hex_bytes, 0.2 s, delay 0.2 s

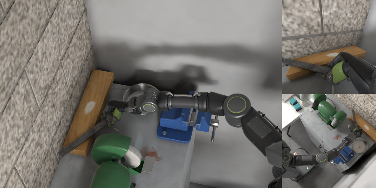R -181 1472 973, -52 74 -42, -60 3 80, 10, tips 17 32 113, 19 67 113, 6 51 61, -12 47 55, -26 45 51. Camera 2421, -3 80 60, 100 3 0

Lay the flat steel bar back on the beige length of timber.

7AB8567A87B774A843FFF800800800800800800800800800800800800800800800
